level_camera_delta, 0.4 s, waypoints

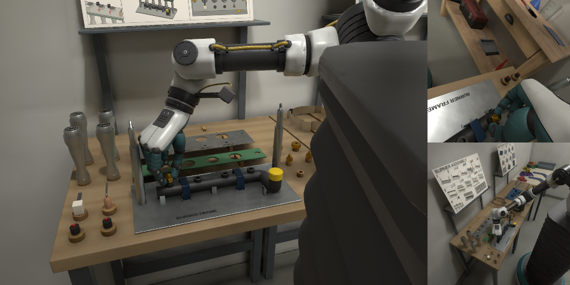R -99 337 535, 0 100 1, -67 1 -75, 5, tips 14 32 124, 16 61 125, 6 44 68, -10 39 60, -21 39 54. Base. Camera 393, -1 44 90, 100 2 0

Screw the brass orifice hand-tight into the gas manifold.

R500501500500540500495t502511497i501491497m500499500r500501500l500501501
